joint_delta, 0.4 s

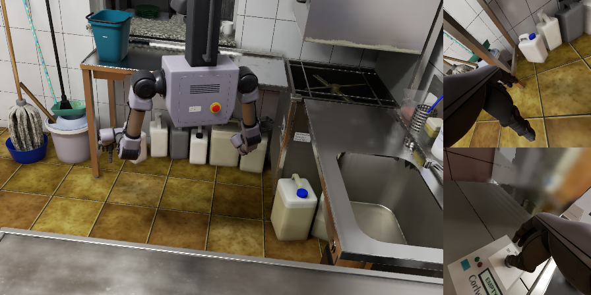R joints 2 16 46 -103 -91 102, 356 -567 555, -19 -98 -9, 46 -17 87, 28, tips 15 25 124, 22 68 125, 5 67 125, -13 68 121, -32 66 109. L joints 1 11 77 14 -42 -4, 474 358 377, 0 0 -100, -100 0 0, 96, tips 15 12 123, 26 -105 124, 5 -106 125, -16 -106 122, -40 -102 103. Torso joints 178. Base. Camera -1488 454 1690, 79 -31 -54, -31 -95 9

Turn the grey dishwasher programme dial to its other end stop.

R512473500477486484511t500496500i501505500m500506500r499506500l498509500 L500499500500500500500 B500500500
